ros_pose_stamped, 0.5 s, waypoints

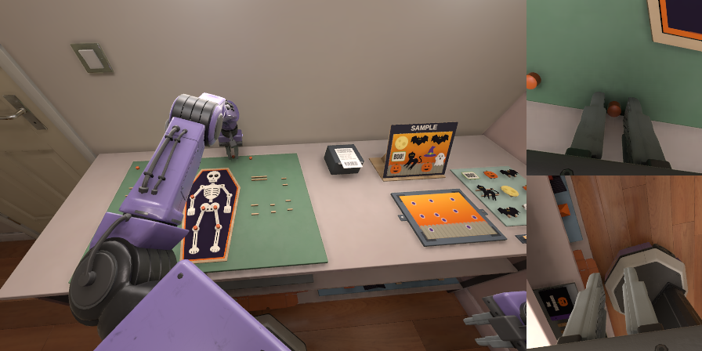R 400 -305 899, 0 1 -100, -78 -63 0, 22. L 570 533 824, 0 0 -100, -64 77 0, 22. Base. Head 35 48. Camera 114 46 1413, 55 39 -74, 58 -82 0
right_pose: {position: {x: 0.3996, y: -0.3049, z: 0.8989}, orientation: {x: -0.902, y: 0.432, z: 0.003, w: 0.002}}
right_gripper: {position: 0.0218}
left_pose: {position: {x: 0.5703, y: 0.5325, z: 0.8240}, orientation: {x: 0.340, y: -0.941, z: 0.000, w: 0.002}}
left_gripper: {position: 0.0215}
base: {forward: 0.0000, left: 0.0000, turn_left: 0.000}
head: {pan: 0.614, tilt: 0.836}

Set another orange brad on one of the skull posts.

right_pose: {position: {x: 0.3997, y: -0.3051, z: 0.8987}, orientation: {x: -0.902, y: 0.432, z: 0.003, w: 0.001}}
left_pose: {position: {x: 0.5695, y: 0.5320, z: 0.8219}, orientation: {x: 0.336, y: -0.942, z: -0.001, w: -0.001}}
left_gripper: {position: 0.0000}
base: {forward: 0.0000, left: 0.0000, turn_left: -0.001}
